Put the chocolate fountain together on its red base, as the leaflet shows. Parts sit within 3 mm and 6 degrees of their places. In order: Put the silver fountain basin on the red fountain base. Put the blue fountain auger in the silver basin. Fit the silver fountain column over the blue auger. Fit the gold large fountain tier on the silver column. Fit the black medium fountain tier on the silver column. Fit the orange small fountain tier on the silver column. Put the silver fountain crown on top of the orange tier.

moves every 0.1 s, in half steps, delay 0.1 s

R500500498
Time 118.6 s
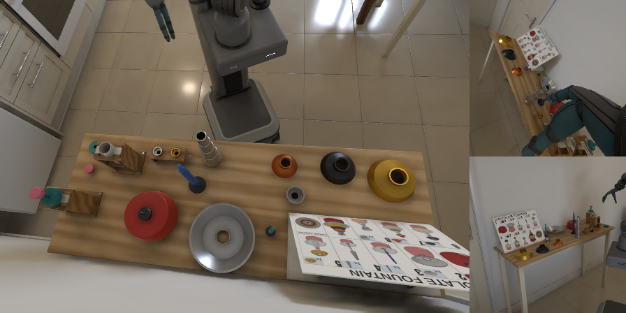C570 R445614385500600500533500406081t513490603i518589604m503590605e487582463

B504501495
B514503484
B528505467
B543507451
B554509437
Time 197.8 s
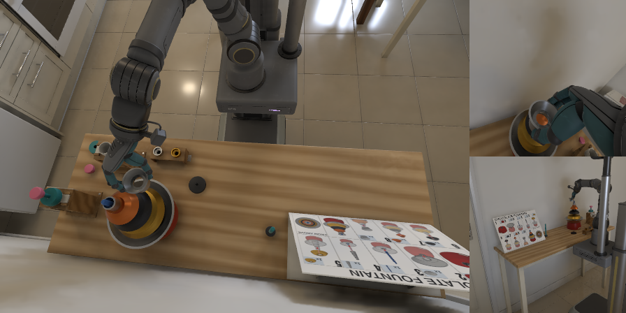C570 R434618280515592465413495452036t512513604i518562605m504560605e471584386

R406508458
R431516470
R461514486
R483508495
hold
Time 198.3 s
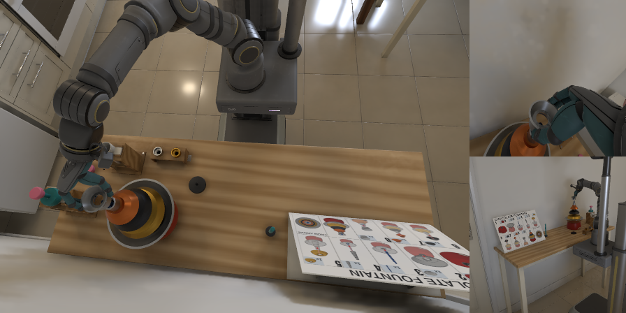C570 R415620271515593466413496451036t512513604i518562605m504560605e457595374

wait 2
R500498500
hold
R500502502
R499510504
R499522504
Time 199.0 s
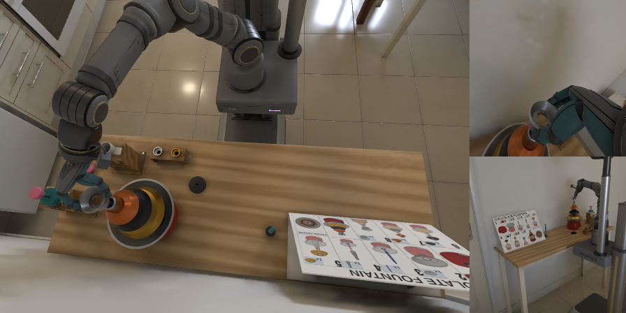C570 R415620271515593465413495451036t512513604i518562605m504560605e457595374

R496532503
R498538500
R500536500
R502532500
R500526500
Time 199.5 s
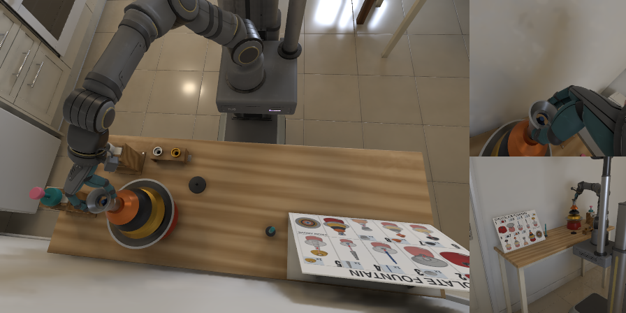C570 R415627272515593465413495451036t512513604i518562605m504560605e457594376

R500522500
hold
hold
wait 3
Re494504503
R500502500
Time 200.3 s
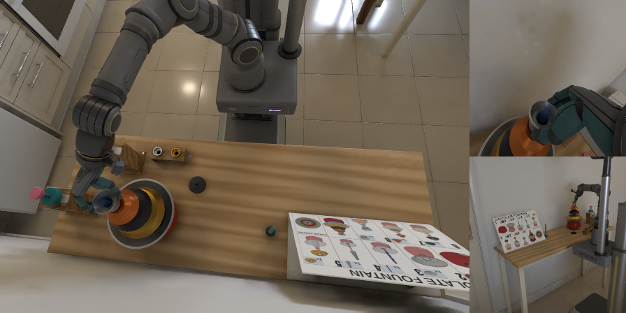C570 R415631272515593465413495451036t512513604i518562605m504560605e457594377

R500502500
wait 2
R500500498t501509499i500494499m500497499
R500498498t500501500i500499500m500499500
Rt500499500i500501500m500501500
Rt500499500i500502500m500502500
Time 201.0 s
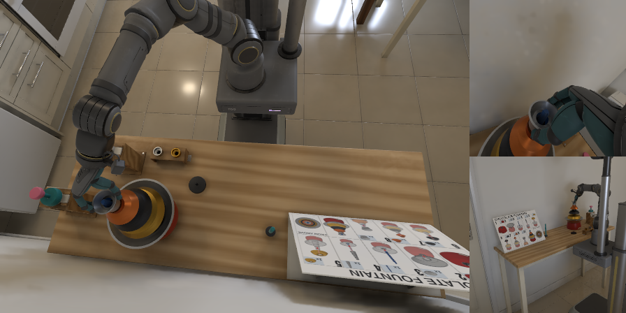C570 R415631272515593465413495451037t513512604i518563605m504560605e456595377

Rt500499500i500502500m500503500
Rt500498500i500502500m500503500
Rt500492500i500509500m500511500
R500496502t500487500i500514500m500515500
R495484509t500491500i500510500
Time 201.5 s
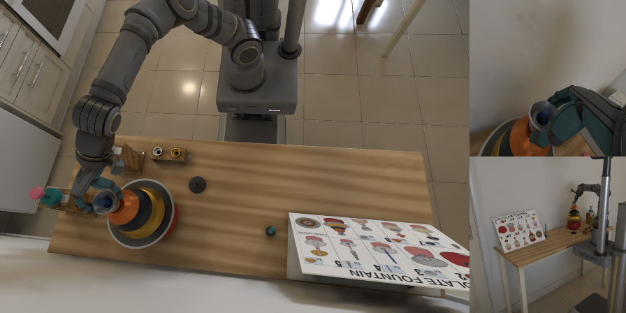C570 R415631272515593465413495451050t512506604i518570605m504568605e456595377

R489466520t500497500
R479448534
R473440549
R465440564
R459446575
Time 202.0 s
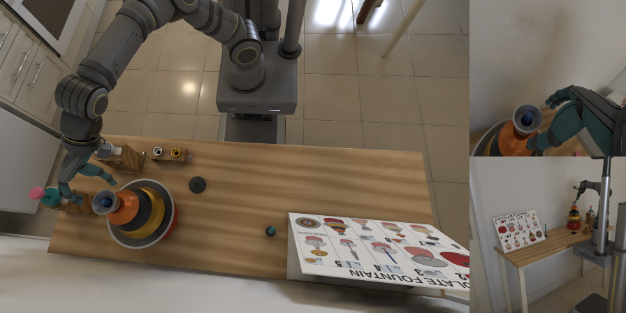C570 R411622278515592465413495451064t512500604i518578605m504577605e457593380

R454456582
R454468580e498494549
R462478569
R471484549
R484490527
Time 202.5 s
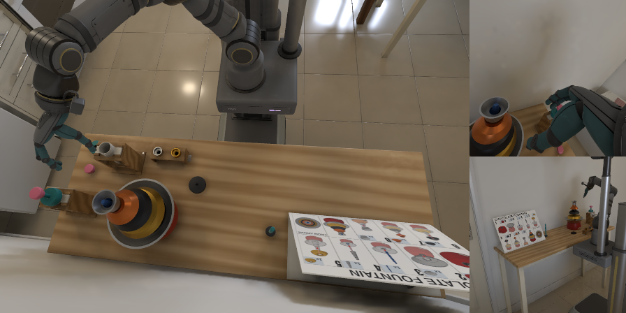C570 R402614294515592465413495451064t512500604i518578605m504577605e458591390

hold
hold
R500500500
hold
hold
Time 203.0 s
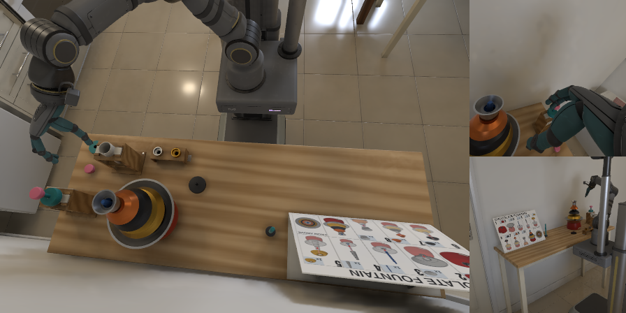C570 R400613298515593465413495451064t512500604i518578605m504577605e458591392

R500500498
hold
hold
hold
hold
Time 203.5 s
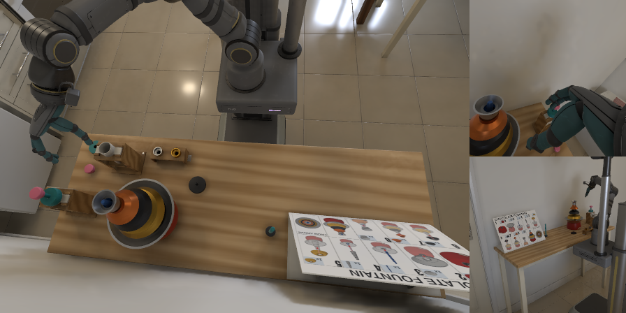C570 R400613298515593465413495451064t512500604i518578605m504577605e458591392

done
